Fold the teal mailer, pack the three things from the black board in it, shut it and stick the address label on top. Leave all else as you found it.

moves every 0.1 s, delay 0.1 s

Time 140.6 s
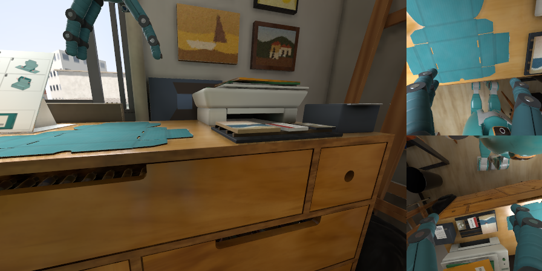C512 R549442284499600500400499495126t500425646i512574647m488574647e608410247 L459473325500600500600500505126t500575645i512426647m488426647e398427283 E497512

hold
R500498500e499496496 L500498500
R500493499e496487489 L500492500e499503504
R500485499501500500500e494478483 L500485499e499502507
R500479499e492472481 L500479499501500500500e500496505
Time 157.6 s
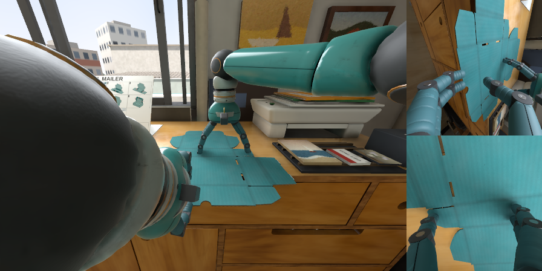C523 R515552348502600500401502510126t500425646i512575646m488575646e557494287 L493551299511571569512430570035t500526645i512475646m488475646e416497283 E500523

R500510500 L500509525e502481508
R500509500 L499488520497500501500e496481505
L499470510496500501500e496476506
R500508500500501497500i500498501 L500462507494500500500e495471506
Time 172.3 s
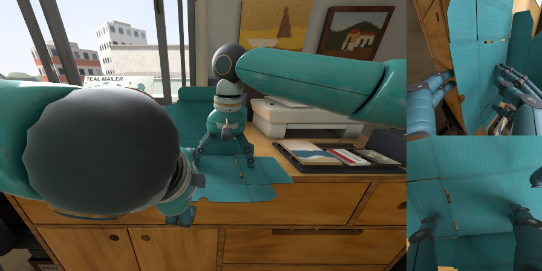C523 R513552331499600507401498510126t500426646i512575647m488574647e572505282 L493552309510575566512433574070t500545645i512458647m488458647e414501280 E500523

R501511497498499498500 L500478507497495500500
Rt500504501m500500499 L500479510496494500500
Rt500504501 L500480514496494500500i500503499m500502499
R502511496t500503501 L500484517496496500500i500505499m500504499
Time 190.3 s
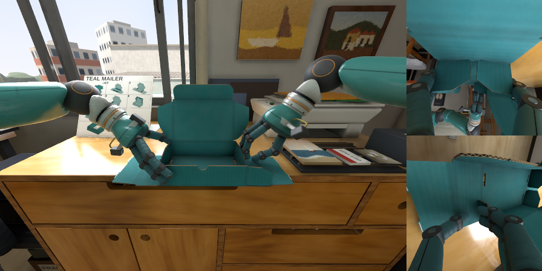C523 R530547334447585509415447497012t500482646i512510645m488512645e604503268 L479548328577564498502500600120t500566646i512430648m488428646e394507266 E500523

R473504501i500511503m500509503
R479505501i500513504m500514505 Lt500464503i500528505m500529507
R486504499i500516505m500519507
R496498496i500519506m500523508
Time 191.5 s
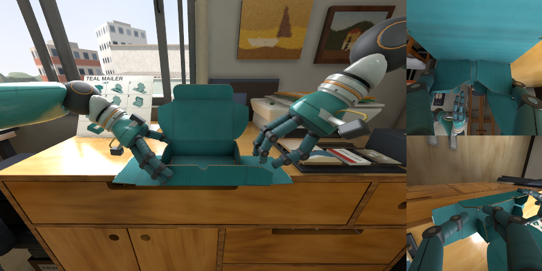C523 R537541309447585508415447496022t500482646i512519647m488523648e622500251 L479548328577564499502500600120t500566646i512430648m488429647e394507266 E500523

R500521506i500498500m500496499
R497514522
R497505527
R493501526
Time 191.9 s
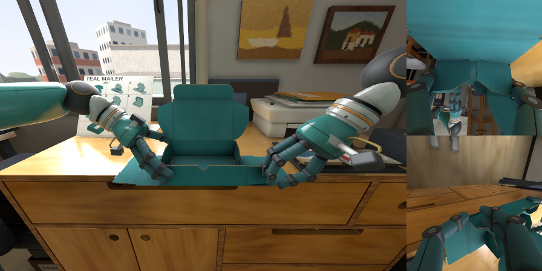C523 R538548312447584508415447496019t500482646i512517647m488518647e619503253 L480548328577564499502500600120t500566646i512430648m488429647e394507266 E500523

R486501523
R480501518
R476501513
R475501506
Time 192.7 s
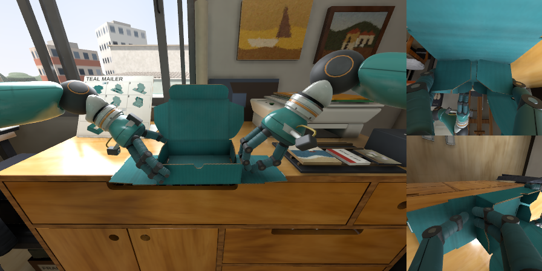C523 R526547322447584508415447496005t500482646i512503641m488505642e609505263 L477548329576564500500500600120t500566646i512430648m488429647e393506266 E500523

R486504497i500523508m500521507
R495498500i500526508m500524507
R503489503i500529508m500526507
R506480503i500528506m500525505
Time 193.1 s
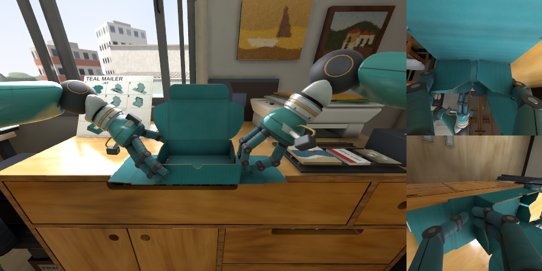C523 R527546322446584507416447496012t500482646i512510645m488511645e610504263 L477548329577564499501500600120t500566646i512430648m488429647e393506266 E500523

R506477501i500523504m500520504
R503484500m500506501
Ri500499500m500490498
Ri500487498m500486498
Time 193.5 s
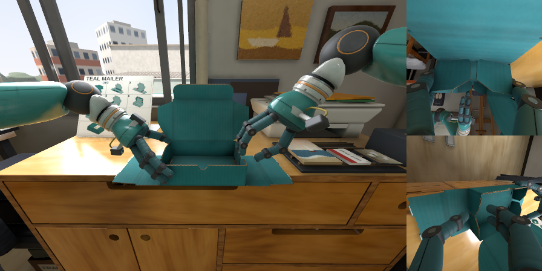C523 R529538322447584508415447496034t500482646i512534650m488531649e611501264 L480548328577564499502500600120t500566646i512430648m488429647e394507266 E500523

Ri500484497m500488498
hold
Rm500497499
R501501500
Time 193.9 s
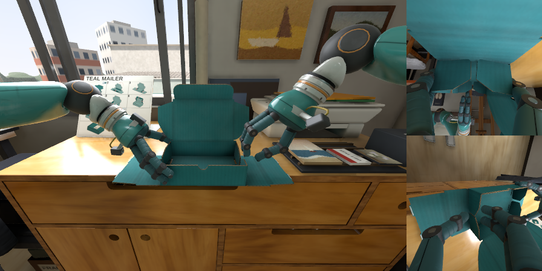C523 R529538322447584508415447496020t500482646i512519647m488518647e611501264 L480548328577564499502500600120t500566646i512430648m488429647e394507266 E500523

hold
hold
hold
R527500493498500503500t500492500i500508500m500508500
R553501486496500507500t500489500i500510500m500511500
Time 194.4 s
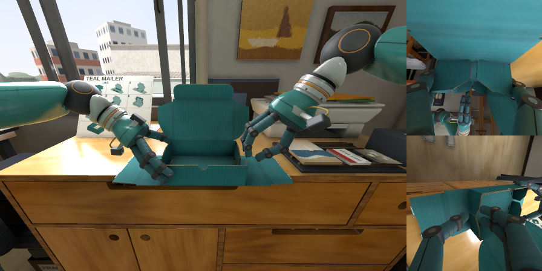C523 R534539321446584507416446497021t500481646i512518647m488518647e614501261 L480548328577564499502500600120t500566646i512430648m488429647e395507266 E500523

R561507484495500509500
R551517486495500508500
R529533493496500506500
R506544500497500503500i500501500e494518494
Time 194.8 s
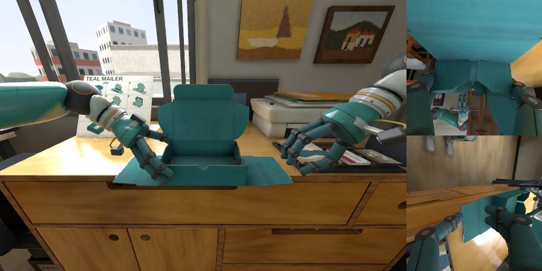C523 R554544315437578502422437500039t500471646i512527647m488527647e623501248 L480548328577564499501500600120t500566646i512430648m488429647e394507266 E500523

R487533503499500501500e489515504
R478513504e490509508
R475502502e490506510
R476498501e492503509
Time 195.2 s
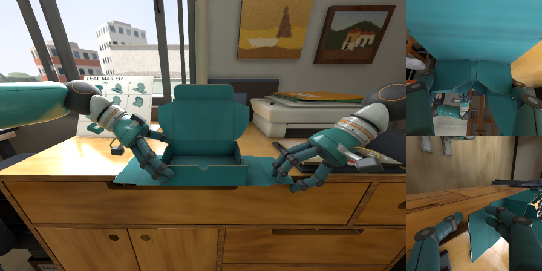C523 R547555316436577501423436501040t500471646i512528647m488528647e619507249 L480548328577564499501500600120t500566646i512430648m488429647e394507267 E500523

R485486501
R495475501
R499472508
R497475516
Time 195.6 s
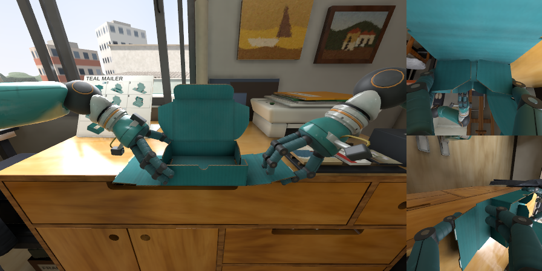C523 R543546318436577502423436501040t500470646i512528647m488528647e619504253 L480548328577564499501500600120t500566646i512430648m488429647e394507267 E500523

R492476519
R489476516
R485476513t500502499
R481477510
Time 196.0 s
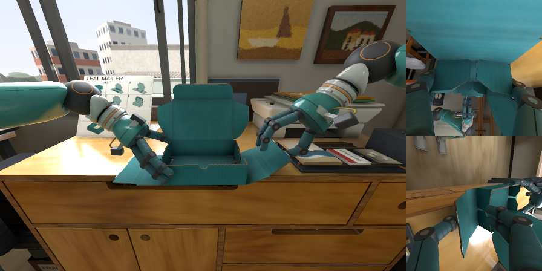C523 R538536325436577501423436501042t500469646i512528647m488528647e614501260 L480548328577564499501500600120t500566646i512430648m488429647e394507266 E500523

R477479508t500503499
R476483505
R476487502
R478491500t500503500
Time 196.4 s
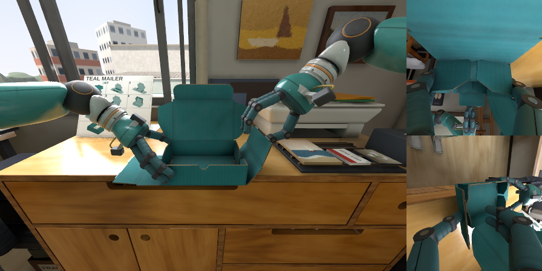C523 R529528327436577501423436501041t500470645i512528647m488528647e610499266 L480548328577564499501500600120t500566646i512430648m488429647e394507266 E500523

R480495500
R486497500
R506503498
R528509495
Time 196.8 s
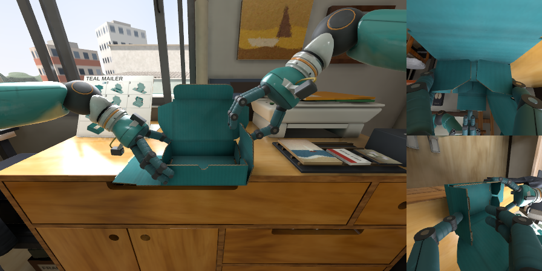C523 R523526327436577501423436501040t500471646i512528647m488528647e606498269 L480548328577564499501500600120t500566646i512430648m488429647e394507266 E500523

R535515494
R529516494
R515510497
R505504499t500499500
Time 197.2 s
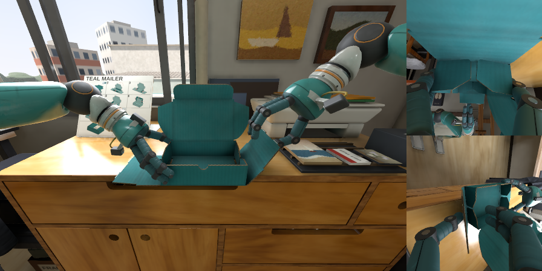C523 R536532324435576501424435501038t500472645i512528647m488528647e613500262 L480548328577564499501500600120t500566646i512430648m488429647e394507266 E500523

hold
hold
hold
R502500500t500501500i500499500m500499500
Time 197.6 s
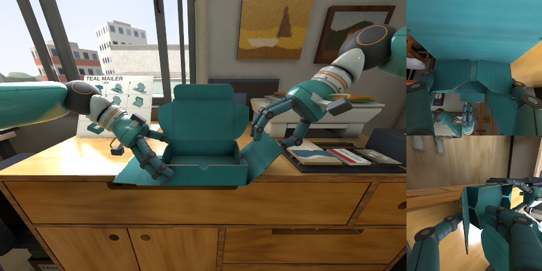C523 R536532324436576501424436501040t500471646i512528647m488528647e614500261 L480548328577564499501500600120t500566646i512430648m488429647e394507266 E500523

R516499498t500505500i500495500m500495500
R532498496e517491485
R539501496500500502500t500505500i500495500m500495500e519492482
R536505497500500503500t500501500i500499500m500499500
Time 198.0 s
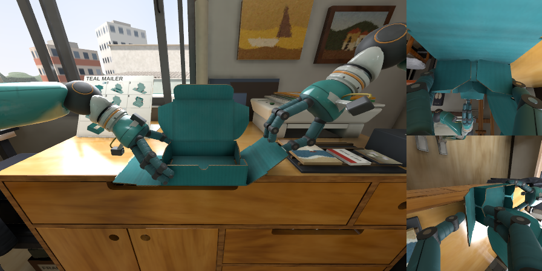C523 R547532323435576502424435501031t500476645i512523647m488523647e619498256 L480548328577564499501500600120t500566646i512430648m488429647e394507266 E500523

R525512498499500504500t500507498i500494498m500494498
R515514500500500504500t500502500i500497500m500497500
R507518501500500504500t500506498i500495499m500495499
R501518501500500504500t500499501i500500501m500500501
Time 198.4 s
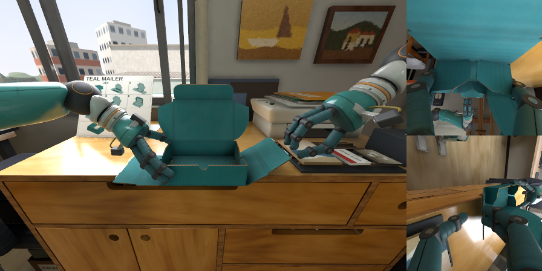C523 R555538322431572501428431501023t500480645i512519646m488520646e621501251 L480548328577564499501500600120t500566646i512430648m488429647e394507266 E500523

R489512502
R477503503
R472495502
R473489501i500501500
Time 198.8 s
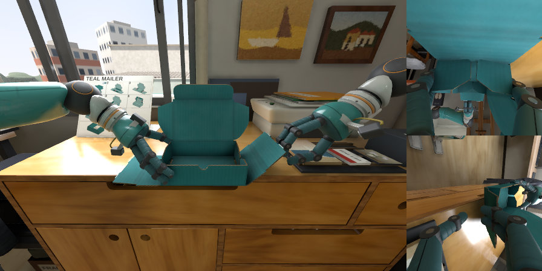C523 R549541323429570501430429501024t500479645i512519647m488520647e619503253 L480548328577564499501500600120t500566646i512430648m488429647e394507266 E500523

R474487501
R474487501500500499500
R472489500500500496500
R472492500500500494500
